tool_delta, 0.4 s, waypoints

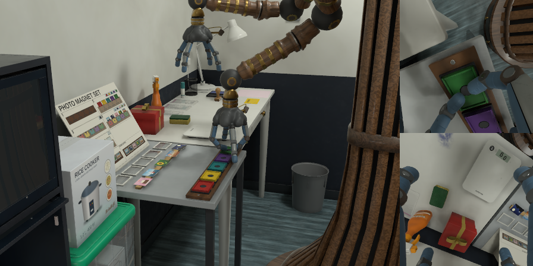R -10 329 2039, 0 100 0, -53 0 -85, 195, tips 0 -110 179, 109 0 179, 0 109 179, -109 0 179. L 116 610 1692, 0 100 0, 100 0 9, 14, tips 0 16 162, 137 0 165, 0 -17 163, -137 0 165. Base. Camera 631, 0 30 95, 100 0 0

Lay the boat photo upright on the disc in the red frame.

R500500500 L485473477500500506522t500513500i505500496m500487500r495500496 B500500500
